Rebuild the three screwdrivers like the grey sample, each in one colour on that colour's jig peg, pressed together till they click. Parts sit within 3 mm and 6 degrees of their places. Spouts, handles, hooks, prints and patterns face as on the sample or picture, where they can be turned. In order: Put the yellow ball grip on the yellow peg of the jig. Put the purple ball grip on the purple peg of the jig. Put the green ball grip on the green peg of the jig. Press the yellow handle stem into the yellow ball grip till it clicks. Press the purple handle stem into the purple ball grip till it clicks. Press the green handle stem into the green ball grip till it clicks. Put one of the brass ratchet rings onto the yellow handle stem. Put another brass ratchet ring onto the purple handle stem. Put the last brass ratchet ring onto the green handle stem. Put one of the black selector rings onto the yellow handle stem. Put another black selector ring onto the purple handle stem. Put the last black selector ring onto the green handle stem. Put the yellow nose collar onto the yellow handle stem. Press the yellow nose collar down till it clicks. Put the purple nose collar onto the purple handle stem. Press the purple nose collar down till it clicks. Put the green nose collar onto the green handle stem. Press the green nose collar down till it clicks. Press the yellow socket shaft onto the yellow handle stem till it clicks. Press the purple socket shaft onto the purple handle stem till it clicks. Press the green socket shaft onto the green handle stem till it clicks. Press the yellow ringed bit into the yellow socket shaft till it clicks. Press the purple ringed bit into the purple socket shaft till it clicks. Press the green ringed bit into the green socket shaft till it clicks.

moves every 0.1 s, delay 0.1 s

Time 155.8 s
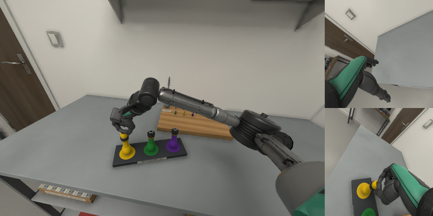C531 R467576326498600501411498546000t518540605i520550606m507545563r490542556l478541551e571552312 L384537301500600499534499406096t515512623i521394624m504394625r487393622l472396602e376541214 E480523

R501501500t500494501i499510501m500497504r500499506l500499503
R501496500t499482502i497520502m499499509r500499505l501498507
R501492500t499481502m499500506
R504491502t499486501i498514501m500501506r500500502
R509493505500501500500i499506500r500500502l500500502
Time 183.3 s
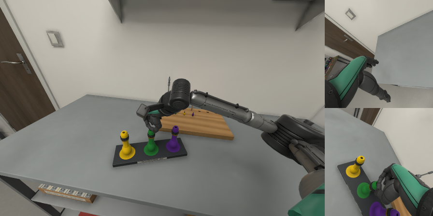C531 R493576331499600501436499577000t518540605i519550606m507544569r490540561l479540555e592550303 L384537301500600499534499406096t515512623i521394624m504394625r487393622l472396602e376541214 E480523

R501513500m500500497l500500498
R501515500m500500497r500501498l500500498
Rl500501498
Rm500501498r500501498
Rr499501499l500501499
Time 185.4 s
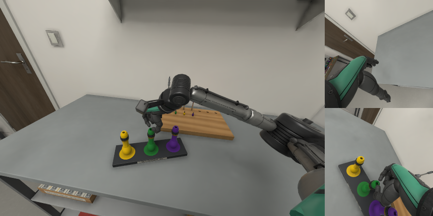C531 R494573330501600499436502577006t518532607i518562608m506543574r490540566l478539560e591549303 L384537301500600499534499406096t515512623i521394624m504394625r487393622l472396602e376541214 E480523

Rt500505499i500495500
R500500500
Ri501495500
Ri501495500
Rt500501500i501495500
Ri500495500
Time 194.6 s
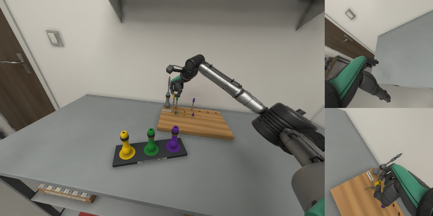C531 R520563386500600501462500592002t517534606i519557608m506545563r490542556l478541551e585544307 L384537301500600499534499406096t515512623i521394624m504394625r487393622l472396602e376541214 E480523

R464486458500484501500
R464486458500484501500
R464486458500484501500
R464486457500484500500
R465487457500485500500e490495505
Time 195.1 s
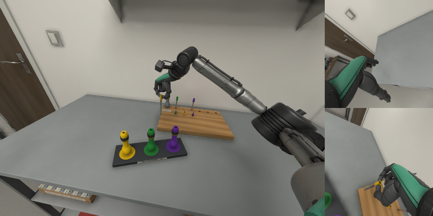C531 R501556364499600502437498577002t517534606i519557608m506545563r490542556l478542551e584544307 L384537301500600499534499406096t515512623i521394624m504394625r487393622l472396602e376541214 E480523

R465488458500486501500e489494505
R464488458499486501500
R464488458499487501500
R465489458500489501500
R466490459500490501500
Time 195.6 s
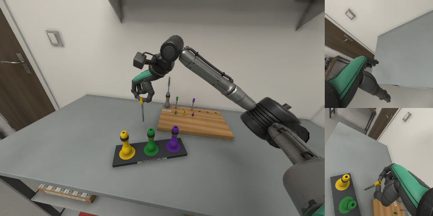C531 R482550342498600502419497559002t517534606i519557608m506545563r490542556l478542551e577542311 L384537301500600499534499406096t515512623i521394624m504394625r487393622l472396602e376541214 E480523

R470493464500492500500
R475496470500495500500
R483499480
R491501488
R497501495
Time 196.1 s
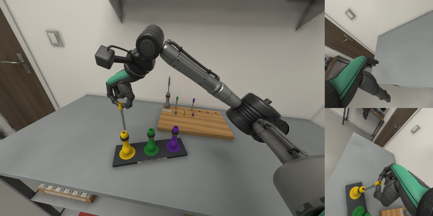C531 R468548326498600502414497551002t517534606i519557608m506545563r490542556l478542551e565540314 L384537301500600499534499406096t515512623i521394624m504394625r487393622l472396602e376541214 E480523

hold
R500500500
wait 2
R500500500
R500502501500499501500
R500503501
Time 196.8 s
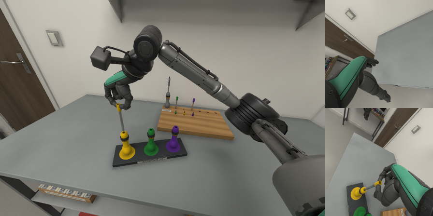C531 R468548326498600502414497551002t517534606i519557608m506545563r490542556l478542551e565540314 L384537301500600499534499406096t515512623i521394624m504394625r487393622l472396602e376541214 E480523

R500504501500500500500
R500504500
R500505500
R500505500
R500505500
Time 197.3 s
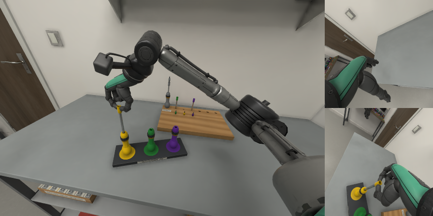C531 R468551326497600502414497551002t517534606i519557608m506545563r490542556l478542551e566542313 L384537301500600499534499406096t515512623i521394624m504394625r487393622l472396602e376541214 E480523

R500505500
R500505500e505499499
R501505499e504499499
R501504499
R500505499
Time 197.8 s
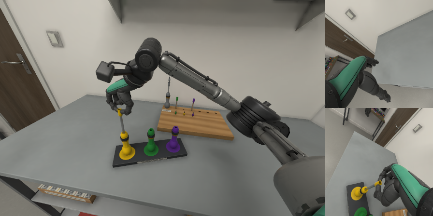C531 R468554326497600502414497551002t517534606i519557608m506545563r490542556l478542551e567543313 L384537301500600499534499406096t515512623i521394624m504394625r487393622l472396602e376541214 E480523

R500505500
R500505500
R500505500
R500505500t502506498r499501500
R500505500
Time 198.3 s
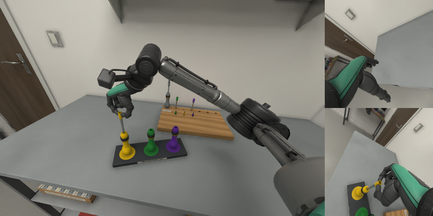C531 R468556326497600502414497551002t517534606i519557608m506545563r490542556l478542551e568544313 L384537301500600499534499406096t515512623i521394624m504394625r487393622l472396602e376541214 E480523

R500505500
R500504500
R500504500
R500505500
R501504499
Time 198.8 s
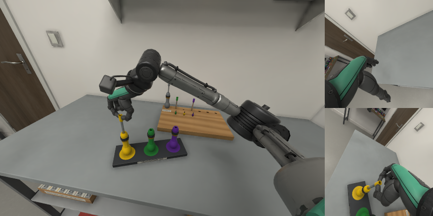C531 R468559327497600501414497551003t518534606i519557608m506545563r490543556l478542551e568546313 L384537301500600499534499406096t515512623i521394624m504394625r487393622l472396602e376541214 E480523

hold
R500500500
hold
hold
Rt501511495i502488493m500500501
Rt502515492i503485490
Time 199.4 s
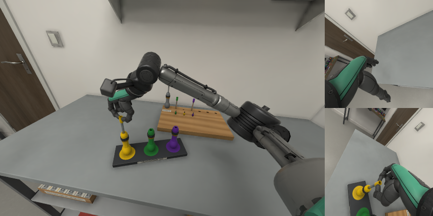C531 R468560327497600502414497551003t518534606i519557608m506545563r490543556l478542551e568546313 L384537301500600499534499406096t515512623i521394624m504394625r487393622l472396602e376541214 E480523

R500501500
R500503500t502516491i504484489
R501504499m500500499
R501506499t501516492
R500507500
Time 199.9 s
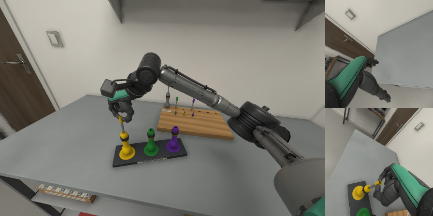C531 R468560327497600502414496551002t519534606i518557608m506545563r490543556l478542551e569546313 L384537301500600499534499406096t515512623i521394624m504394625r487393622l472396602e376541214 E480523

R500509501
R500511501
R500512500
R500513500t501517492i503484491
hold
